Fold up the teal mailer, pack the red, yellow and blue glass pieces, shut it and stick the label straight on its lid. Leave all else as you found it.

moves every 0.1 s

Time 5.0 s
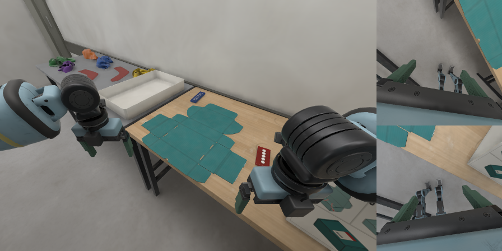C540 R542591283500600500600500500110e614563281 L437597325500600499600500500110e378552277 E500540

hold
E500508
E501525
E501540
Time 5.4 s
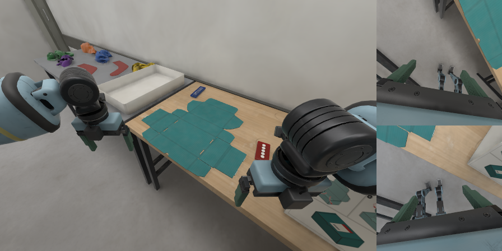C543 R542589283500600500600500500110e614561281 L437596326500600499600500500110e378551278 E500543

E501539
hold
hold
hold
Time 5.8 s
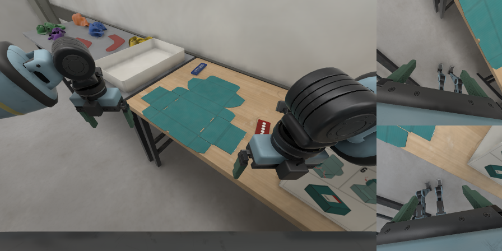C550 R542587284500600500600500500110e614559282 L437594327500600499600500500110e378549279 E500550

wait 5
L501500501
L503500503502501499500
L505501506503503498500
L507501508504504497500
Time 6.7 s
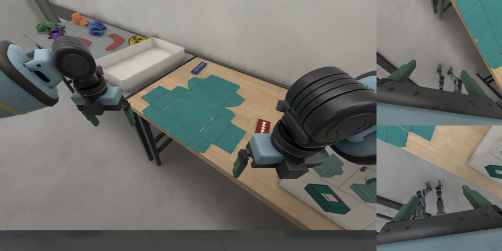C550 R542587284500600500600500500110e614559282 L438594328501600501600499498110e378549280 E500550

L510501510505505497500e502498502
L512500512506506496500e502497502
L514499514508507496500e502498502
L516500515509508495500e502499502
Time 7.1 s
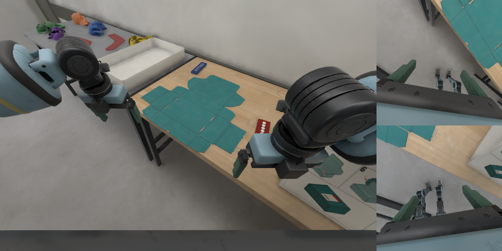C550 R542587284500600500600500500110e614559282 L443594334507599510599494489110e379548281 E500550

L518499517510509495500e503499503
L520497520512511494500e505499504
L523495521513512494500e505499504
L524493521514513494500e505499504
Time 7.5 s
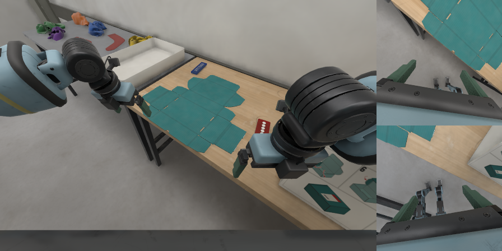C550 R542587284500600500600500500110e614559282 L452593342518595525596489472110e381548282 E500550

L526492522516514494500e503499503
L528489523518515494500e503499503
L530487522519516495500e506499505
L531484521520517495500e506498505
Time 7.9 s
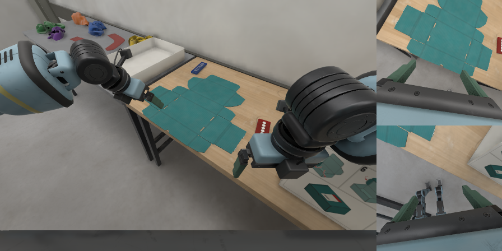C550 R542587284500600500600500500110e614559282 L464588351533585542586492449110e383547284 E500550

L534481519521518495500e505498504
L535478517523519495500e507499505
L535475514525520496500e507498505
L536474510526520496500e505498504
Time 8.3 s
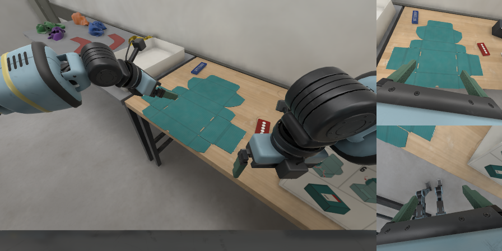C550 R542587284500600500600500500110e614559282 L479579359552565555567508427110e386547286 E500550

L537471506528521496500e507498505
L538469502529521497500e507498505
L538467497531521498500e509498506
L537466491533522498500e508498505
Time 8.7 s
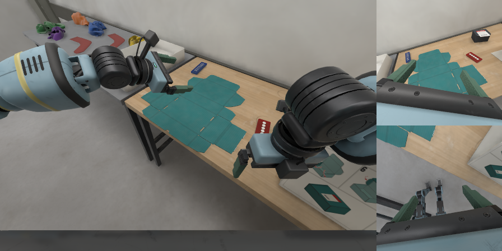C550 R542587284500600500600500500110e614559282 L496566360572538558543540419110e390545289 E500550

L535464486536522498500e508497505
L534465480539522499500
L533466474543522500500
L532468467548523502500
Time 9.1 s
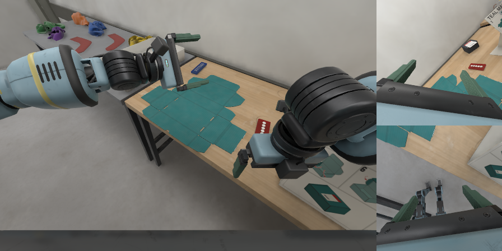C550 R542587284500600500600500500110e614559282 L511551352590507543520582446110e394544291 E500550

L528475461551523503500
L525482457553523504500
L520491458553521505500
L515500460551520505500
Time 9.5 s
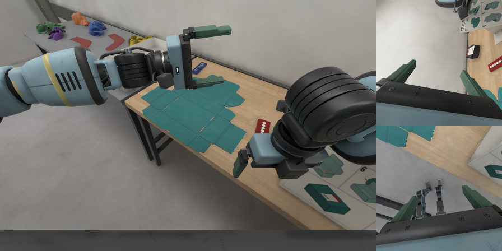C550 R542587284500600500600500500110e614559282 L522543335599493509506599516110e399543294 E500550

L511509463548519506500
L508516466546519506500
L505522469545519506500
L501527474544520506500
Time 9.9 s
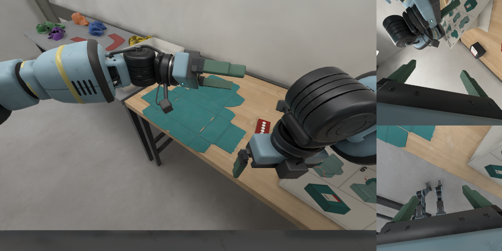C550 R542587284500600500600500500110e614559282 L525549320598506479512566574110e404540296 E500550

L497530478542521507500
L494533483539521507500
L491535488538522508500e510496503
L488536493536522509500e510497503
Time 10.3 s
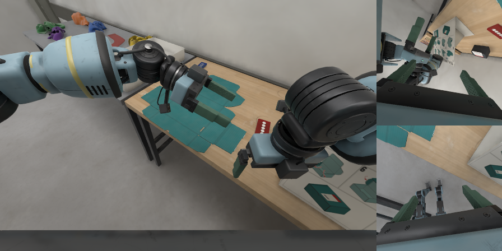C550 R542587284500600500600500500110e614559282 L523563312585535461536515592110e408538298 E500550

L485536498533522509500e510496503
L482535502531522510500e510495503
L480532507529521511500e508495502
L480528511527521511500e509495502
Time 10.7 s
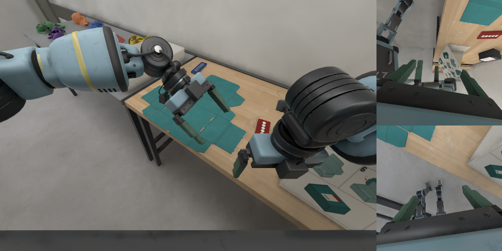C550 R542587284500600500600500500110e614559282 L516578312565565460564482575110e412536299 E500550

L479526513524520512500e509496502
L478523516522519512500e509496502
L478519517520518512500e507495501
L479515518518516512500e507495501
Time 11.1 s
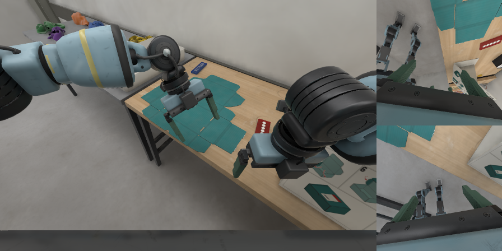C550 R542587284500600500600500500110e614559282 L506588319541586471586474545110e416535299 E500550

L479513519516515512500e507496501
L480510519514514512500e507497501
L481507518513513511500e506497501
L483505517511511510500e505498501
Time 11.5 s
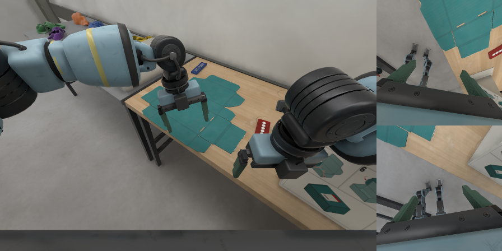C550 R542587284500600500600500500110e614559282 L498592327521597484596483520110e418534300 E500550

L485502515510509510500e505499501
L487501514508508509500
L489500512507507507500
L490501510506506506500
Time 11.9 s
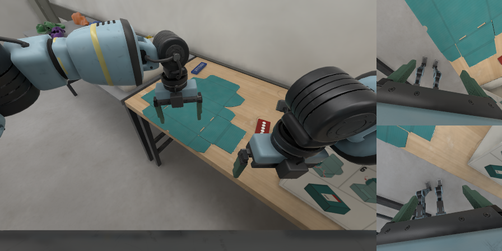C550 R542587284500600500600500500110e614559282 L492593333507600495600494506110e420533300 E500550

L492500507504505505500e501500500
L495499505503503504500e503501501
L497500504502502503500e501501500
hold
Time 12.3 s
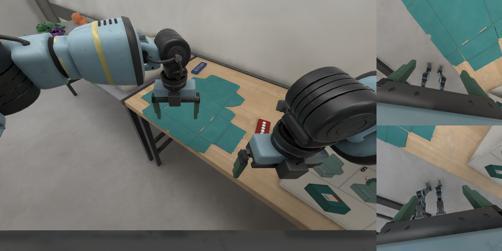C550 R542587284500600500600500500110e614559282 L489593336500600500600500500110e421532300 E500550

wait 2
L500500500
B501502498
B502504496
B503508493
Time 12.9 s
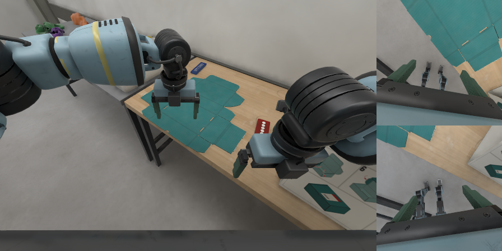C550 R542587284500600500600500500110e614559282 L489593336500600500600500500110e421532300 E500550

B504511490
B506514486
B507517483
B508520481
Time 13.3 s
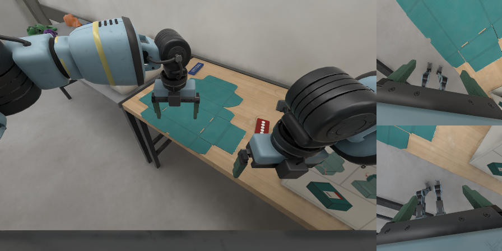C550 R542587284500600500600500500110e614559282 L489593336500600500600500500110e421532300 E500550

B509523478
B511526476
B512528474
B513530471
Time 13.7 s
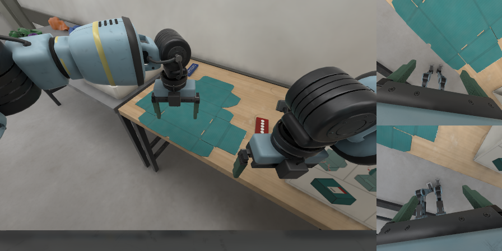C550 R542587284500600500600500500110e614559282 L489593336500600500600500500110e421532300 E500550

B514532469
B514534468
B515535466
B516536465
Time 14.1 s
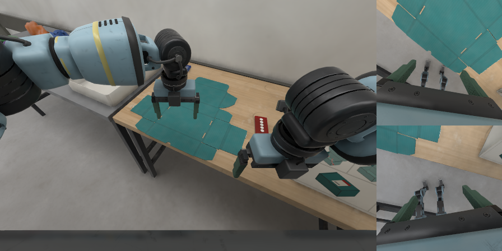C550 R542587284500600500600500500110e614559282 L489593336500600500600500500110e421532300 E500550

B516537464
B516538464
B517539463
B517539462
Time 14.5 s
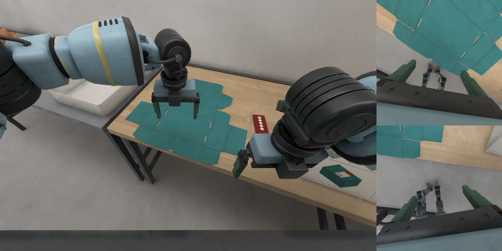C550 R542587284500600501600500500110e614559282 L489593336500600500600500500110e421533300 E500550

B517539462
B517539463
B516538464
B516537464
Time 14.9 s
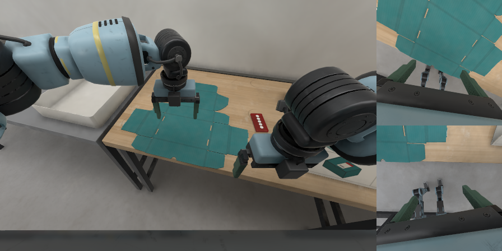C550 R542587284500600500600500500110e614559282 L489593336500600500600500500110e421532300 E500550

B516536465
B515535466
B514533468
B513532470
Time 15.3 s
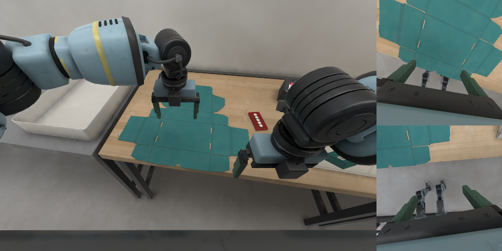C550 R542587284500600500600500500110e614559282 L489593336500600500600500500110e421532300 E500550

B512529472
B512527474
B511525476
B509523479
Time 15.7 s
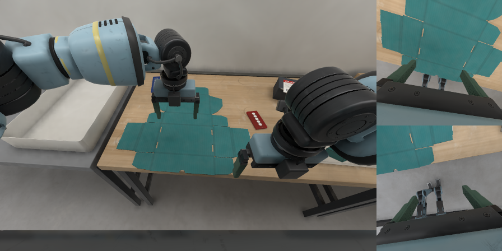C550 R542587284500600500600500500110e614559282 L489593336500600500600500500110e421532300 E500550

B508519481
B507516484
B505514487
B504511490
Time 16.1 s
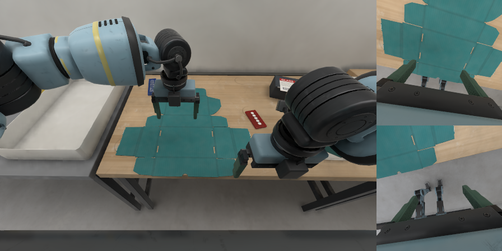C550 R542587284500600500600500500110e614559282 L489593336500600500600500500110e421532300 E500550

B503507493
B502504496
hold
hold
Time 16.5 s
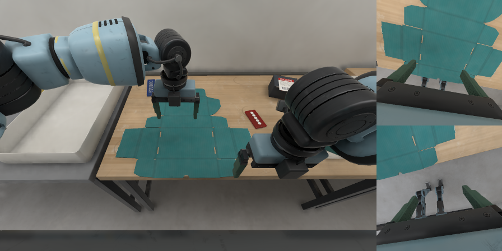C550 R542587284500600500600500500110e614559282 L489593336500600500600500500110e421532300 E500550

hold
L488512510500500499496
L476524521500500499492
L470530526500500498500
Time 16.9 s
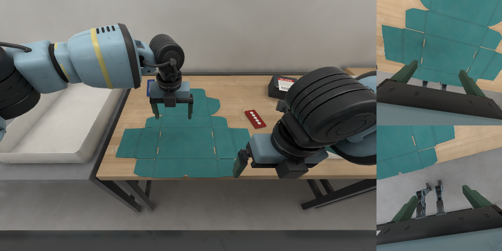C550 R542587284500600500600500500110e614559282 L484598340501600500600499500102e418536300 E500550

L472529525500500498496
L472529524
L472528524500500499496
L471528525500500498500
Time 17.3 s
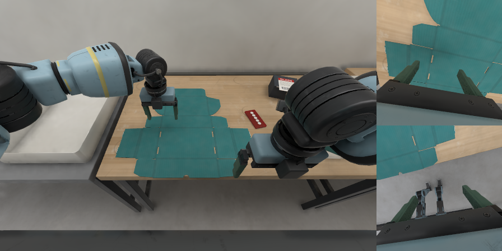C550 R542587284500600500600500500110e614559282 L472610351503600499600497500094e414544300 E500550

L472529525501500498496
L472529525501500498500
L474526523
L484516514
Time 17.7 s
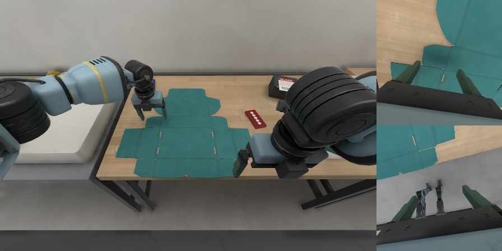C550 R542587284500600500600500500110e614559282 L460623361506600500600494500090e414552299 E500550

hold
hold
hold
hold
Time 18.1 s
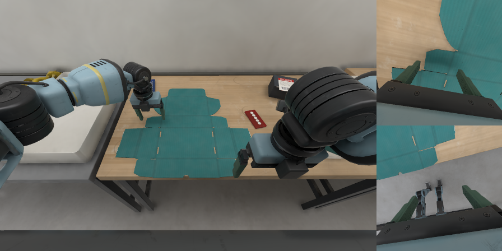C550 R542587284500600500600500500110e614559282 L458624362506600500600494500090e414553299 E500550

hold
R499501501500499501500
R497501502501497501500
R496501503502496502500
R495501504502495503500
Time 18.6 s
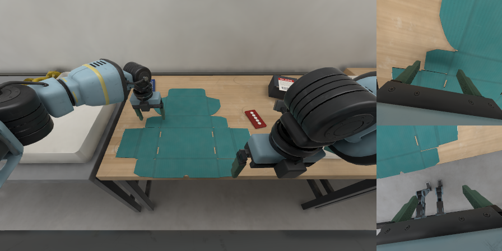C550 R541588285499600502600501504110e614560282 L458624362506600500600494500090e414552299 E500550

R494502504502494504500e502499498
R492502505503493504500e501498499
R490502507505491504500e501500500
R488503508505490506500e501501499
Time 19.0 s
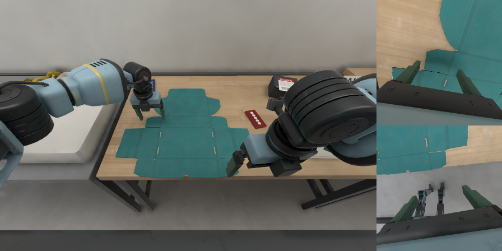C550 R538589287492600506599507515110e614560282 L458624362506600500600494500090e414552299 E500550

R487502510506489507500e502501498
R486501512508487507500e502501498
R484500512509486507500e502500498
R482499514511485508500e503500497
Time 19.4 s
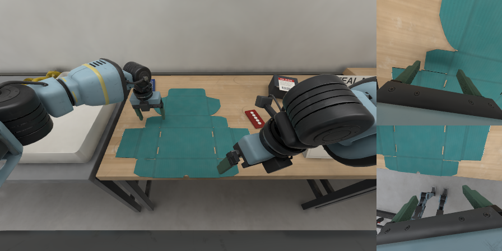C550 R531589292481597514593514534110e615560281 L458624362506600500600494500090e414552299 E500550

R481496516513484509500e505500496
R480494517515483509500e506500496
R479491519517481509500e505500496
R478488520520480509500e506500495
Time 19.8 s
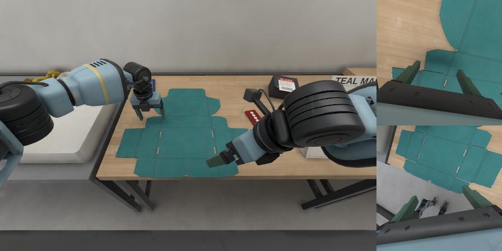C550 R523587299463589527579514560110e616560280 L458624362506600500600494500090e414552299 E500550

R478486519522480509500e507499494
R479483518525479508500e507499494
R480480517528478507500e507499493
R480477515530478505500e505499495
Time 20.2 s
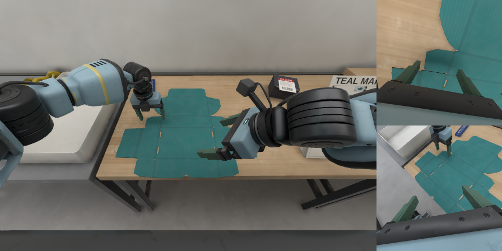C550 R513580307443571541554495584110e619559277 L458624362506600500600494500090e414552299 E500550

R481473513533478504500e506499494
R482472510535478503500e506500494
R484471506537478502500e507499493
R485470501539478501500e507499493
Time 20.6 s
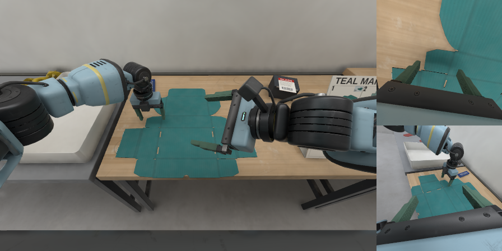C550 R506568312425544549526452584110e621559275 L458624362506600500600494500090e414552299 E500550

R487469496541479500500e506499493
R489470491543480500500e507500492
R490471485545481499500
R492474480547482499500
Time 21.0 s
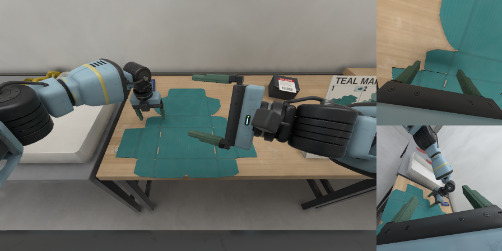C550 R500555308411515543505410543110e624558272 L458624362506600500600494500090e414552299 E500550

R494477476548482499500
R496481471548483499500
R498484467548484500500
R500489463548484500500
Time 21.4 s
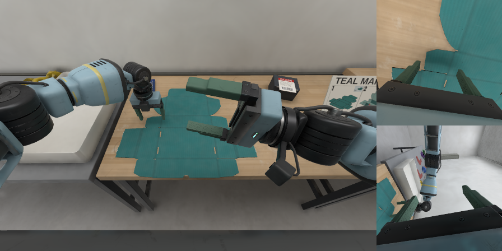C550 R498546296402493521501404472110e627557269 L458624362506600500600494500090e414552299 E500550

R503495460549484501500e506499493
R505500458550483502500
R507506459550482503500
R507516462550481503500e500498501
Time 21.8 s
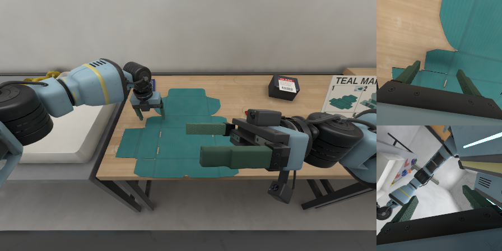C550 R500546278402488488517448416110e629557266 L458624362506600500600494500090e414552299 E500550

R505525470548481502500e495496507
R503531481544481499500e491495513
R501536493538483496500
R501540502534484493500
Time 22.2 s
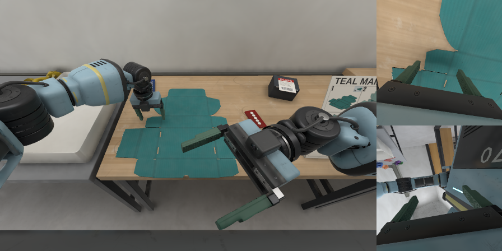C550 R502559269409507458542508410110e626556271 L458624362506600500600494500090e414553299 E500550

R502541508532485491500
R504542513530486489500
R506543517528486488500
R508542521526486487500
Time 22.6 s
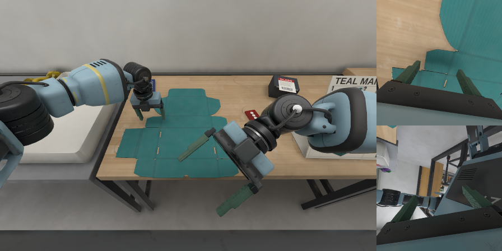C550 R504577275423541450564537432110e619552279 L458624362506600500600494500090e414553299 E500550

R511540525525487486500
R514536529524488486500
R516533531522488486500
R517529532521489485500
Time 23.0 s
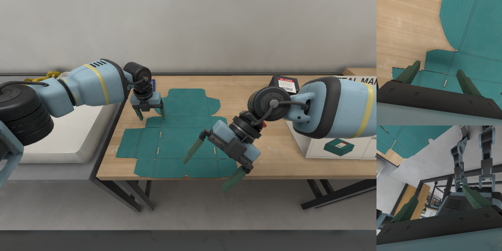C550 R509593287444571457582541460110e612547285 L458624362506600500600494500090e414553299 E500550

R517525533519490485500e485492511
R518521534518491485500e488493509
R519517533517492486500e488492508
R518512532515493486500e489490507
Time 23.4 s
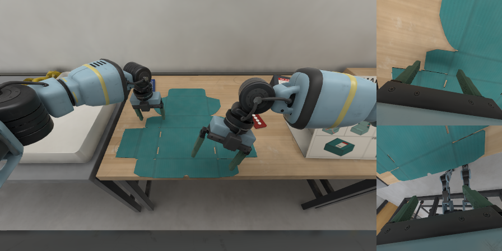C550 R517602301467590473594529483110e607544289 L458624362506600500600494500090e414552299 E500550

R517509530513494487500e488491507
R516506528512495488500e489492506
R515504526511495489500e491493505
R513502522509496490500e492494504
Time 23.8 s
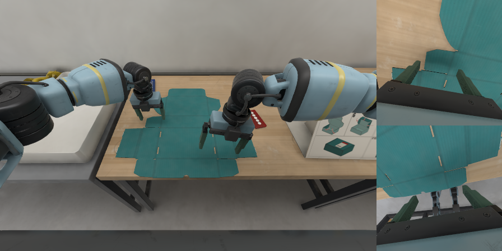C550 R524605313486598488599513495110e603540291 L458624362506600500600494500090e414552299 E500550

R511501519508497491500e492495504
R509499516507498493500
R508500513505498494500
R506499510504499496500
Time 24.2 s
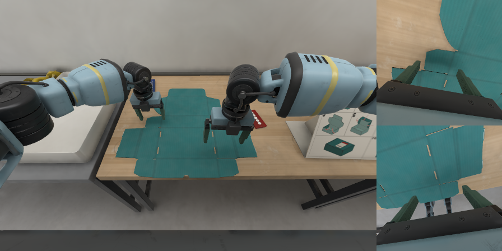C550 R529605320498600498600502499110e600538293 L458624362506600500600494500090e414552299 E500550

R503499506503499498500
hold
R500500501500500499500
hold
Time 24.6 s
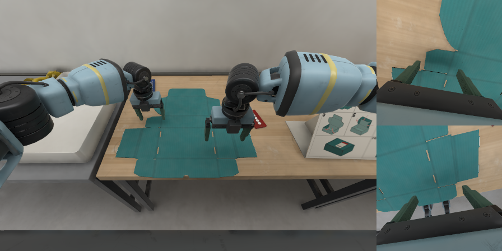C550 R530605322500600500600500500110e599538293 L458624362506600500600494500090e414552299 E500550

R500500500
hold
R493507504500500500497
R478519513
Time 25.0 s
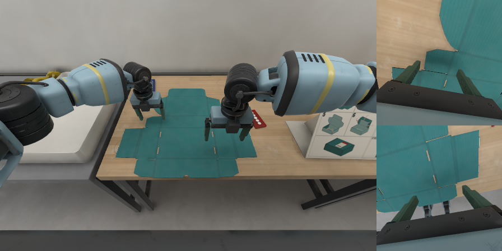C550 R528606323500600500600500500107e598538294 L458624362506600500600494500090e414552299 E500550

R467529519500500500496
R464531520
R465531520500500501497
R464531521
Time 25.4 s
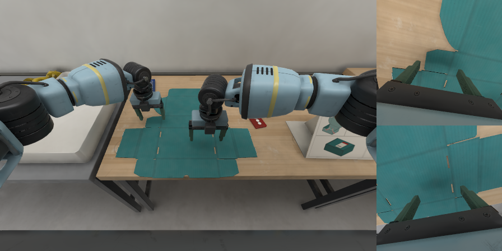C550 R514619331500600499600500500100e582546300 L458624362506600500600494500090e414552299 E500550

R472528516 L500505500
R486524508 L498515501500499499500
R498519502 L498519500
R501516500 L500517500
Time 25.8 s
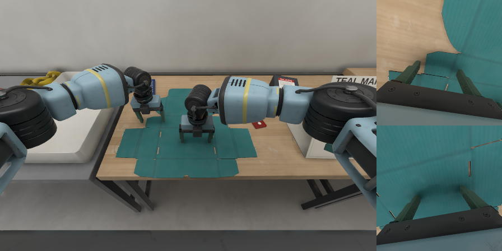C550 R507630336500600499600500500100e572553301 L458629362506600500600494501090e415555299 E500550

R500510500 L500510500
L500506500
hold
hold
